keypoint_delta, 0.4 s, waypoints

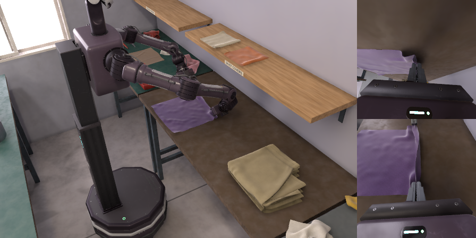R 136 1134 1582, -29 72 63, 88 -7 48, 2. L 2 1132 1846, 34 72 -61, 90 -7 42, 2. Base. Camera 1176, -4 59 80, 100 7 0

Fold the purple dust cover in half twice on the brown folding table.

R496493497506500504498500499 L495492498506500503498502499
